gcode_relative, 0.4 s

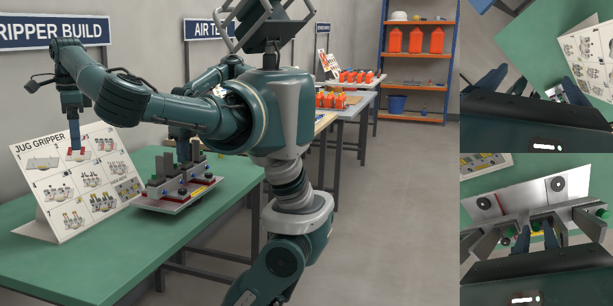R 366 -89 147, 0 0 -100, 1 -100 0, 26. L 381 383 316, 0 0 -100, 71 -71 0, 110. Base. Camera -408 1186 578, 41 -87 -27, -91 -43 0

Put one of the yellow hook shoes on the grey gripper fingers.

T1 G91 G1 X-0.9 Y-16.1 Z59.2 A0.3 B0.3 C0.5 S56.2
